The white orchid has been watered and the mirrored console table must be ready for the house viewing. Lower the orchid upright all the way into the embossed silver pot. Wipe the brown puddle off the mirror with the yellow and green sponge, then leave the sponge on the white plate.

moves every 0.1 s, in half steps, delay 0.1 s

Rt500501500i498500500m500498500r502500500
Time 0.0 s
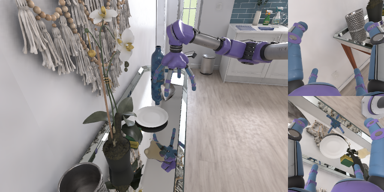C532 R537606445500600500456500410195t500390679i609500679m500609679r391500679 L484638225428507569562465570195t500610679i610500679m500390679r390500679

Rt500503501i493500502m500493502r505500501
Rt500520506i487500504m500487504r505500501
Rt500520506i487500504m500487504r506500501
Rt500520505i487500503m500487503r506500501
Rt500520504i487500503m500487503r505500501
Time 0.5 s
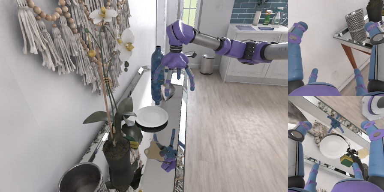C532 R537606445500600500456500410173t500406684i599500682m500599682r396500680 L484638225428507569562465570195t500610679i610500679m500390679r390500679

Rt500521502i487500502m500487502r505500500
Rt500521502i487500502m500487502r505500501
Rt500518500i487500501m500487501r504500500
Rt500514499i487500501m500487501r505500500
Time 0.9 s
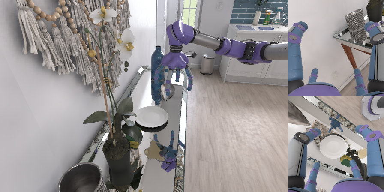C532 R537606445500600500456500410134t500430687i584500685m500584685r402500681 L484638225428507569562465570195t500610679i610500679m500390679r390500679

Rt500509499i487500501m500487501
Rt500507498i487500500m500487500r504500500
Rt500507498i487500500m500487500r504500500
Rt500508497i487500499m500487499r504500500
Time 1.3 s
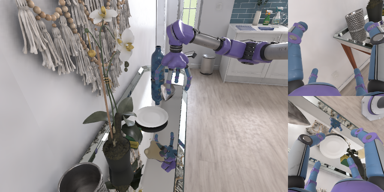C532 R537606445500600500456500410105t500444686i569500686m500569686r408500681 L484638225428507569562465570195t500610679i610500679m500390679r390500679

R497498495498502501500t500508497i487500499m500487499r504500500
R484494473492508506500t500507496i487500498m500487498r504500499
R470490447485514511500t500507496i487500498m500490498r504500499
R459484426478520513500t500506496i487500497m500493498r504500499
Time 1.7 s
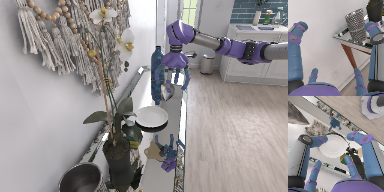C532 R536605443498600498454497411079t500454682i554500685m500554685r412500681 L484638225428507569562465570195t500610679i610500679m500390679r390500679

R455478416474522514500i487500497m500495498r504500499
R456472414474524514500i487500496m500495498r505500499
R458470415472524513500i488500496m500496498
R460468415472526511500i488500496m500496498
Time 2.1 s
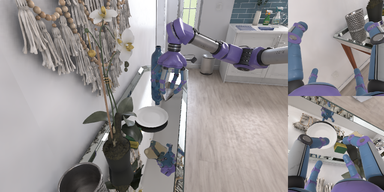C532 R527601426487598482442478422066t500460679i538500681m500546682r418500679 L484638225427507568562465570195t500610679i610500679m500390679r390500679

R461466418473526510500i488500495m500496498
R465464421473528510500i488500495m500496498
R468464424473528508500i489500494
R471464427472528505500i489500494
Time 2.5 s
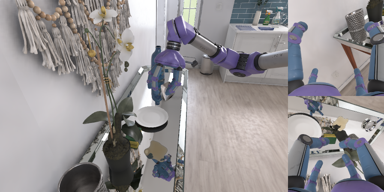C532 R518594408476591468430460440061t500460679i524500676m500541680r420500679 L484638225427507568562465570195t500610679i610500679m500390679r390500679

R471464429472528503500i489500493
R474466433474528504500i489500493
R475468438474530504500i490500493
R478470443475530502500i490500493
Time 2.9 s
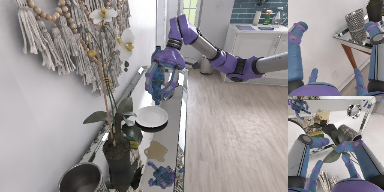C532 R512586393465584458421449465060t500460679i511500668m500540679r420500679 L484638225427507568562465570195t500610679i610500679m500390679r390500679

R480470447475530500500i490500492
R479472451475530500500i491500492
R480476456477530500500i491500492
R481478460477530500500i491500491
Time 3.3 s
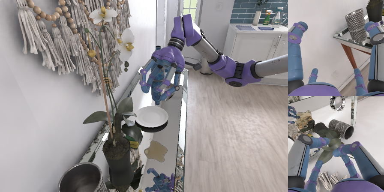C532 R507579381455576453416446493059t500461678i500500659m500540679r420500679 L484638225427507568562465570195t500610679i610500679m500390679r390500679

R480480464477530500500i492500491
R481482470477532500500i492500491
R480482474478532498500i493500491
R481484477478530498500i493500491
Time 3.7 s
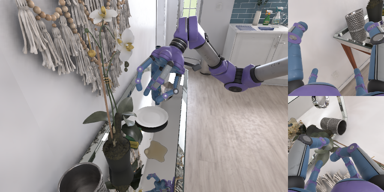C532 R503575374445568452417447520059t500461678i490500649m500540679r420500679 L484638225427507568562465570195t500610679i610500679m500390679r390500679

R480484480475530500500i493500491
R481486485475532500500i494500490
R481486487477532500500i494500490
R480488489477530500500i494500490
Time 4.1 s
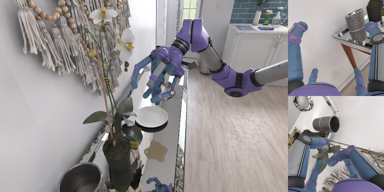C532 R499571370435561455425454547059t500461678i482500639m500540679r420500679 L484638225427507569562465570195t500610679i610500679m500390679r390500679

R481490493477530500500i495500490
R480490497475530500500i495500490
R478490498475530500500i496500491
R477490500475530500500i498500492
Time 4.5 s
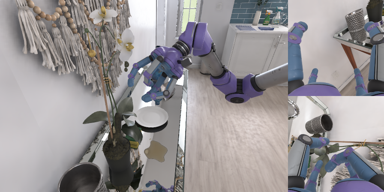C532 R494569368426554460437465570059t500461678i476500626m500540679r420500679 L484638225427507569562465570195t500610679i610500679m500390679r390500679

R479492501475530500500i499500494
R479492503475530500500i500500495
R478494505475530500500i500500495
R478496505475528500500i500500496
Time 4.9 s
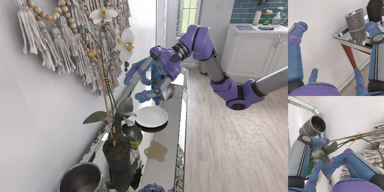C532 R489567369419548468454480587059t500461678i474500618m500540679r420500679 L484638225427507568562465570195t500610679i610500679m500390679r390500679

R479496503476526498500i500500496
R481498503480524499500
R485498500484518498500
R494500500492510500500
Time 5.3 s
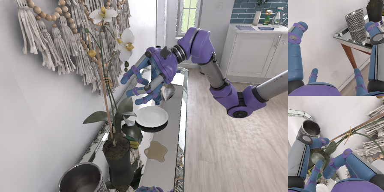C532 R484566370414544476471496596059t500461678i474500614m500540679r420500679 L484638225427507568562465570195t500610679i610500679m500390679r390500679

hold
hold
R496500499
R477498492
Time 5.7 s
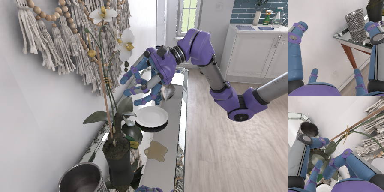C532 R483566370413544478476500597059t500461678i474500613m500540679r420500679 L484638225427507569562465570195t500610679i610500679m500390679r390500679

R454498484
R443498481
R442498483
R450498487
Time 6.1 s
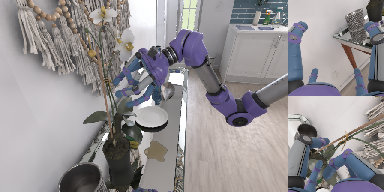C532 R476565367413544478475500597059t500461678i474500613m500540679r420500679 L484638225427507568562465570195t500610679i610500679m500390679r390500679

R460500488
R479500495
hold
hold
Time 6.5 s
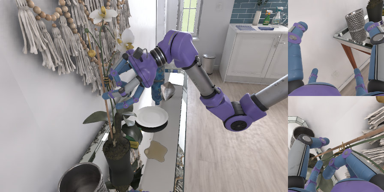C532 R467565365413544478475500597059t500461678i474500613m500540679r420500679 L484638225427507568562465570195t500610679i610500679m500390679r390500679

hold
hold
R500500500t500507502m500495501
Rt500510500m500492498
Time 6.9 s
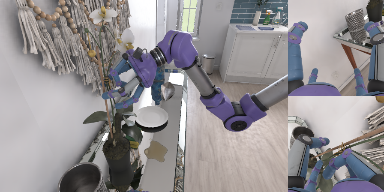C532 R467565365413544478475500597059t500461678i474500613m500540679r420500679 L484638225427507569562465570195t500610679i610500679m500390679r390500679

Rt500510500m500488496
Rt500510500m500488495
Rt500510499m500489495
Rt500510499m500490496
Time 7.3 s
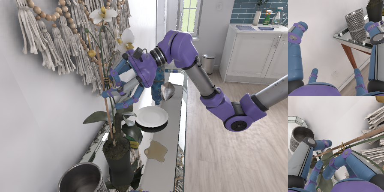C532 R467565365413544478475500597038t500472679i474500613m500529676r420500679 L484638225428507569562465570195t500610679i610500679m500390679r390500679

Rt500510499m500491497
Rt500510498m500492497
Rt500511497m500492497
Rt500512496m500492496
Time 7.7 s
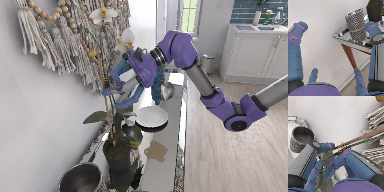C532 R467565365413544478475500597016t500484678i474500613m500519673r420500679 L484638225428507569562465570195t500610679i610500679m500390679r390500679

Rt500510498m500492497
Rt500510497
Rt500511495i501500500
Rt500514492m500494496
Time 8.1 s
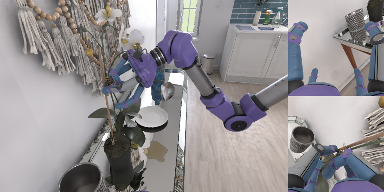C532 R467565365413544478475500597003t500493677i474500613m500516672r420500679 L484638225428507569562465570195t500610679i610500679m500390679r390500679

Rt500512493m500493496
Rm500492495
Rt500510494m500491495
hold
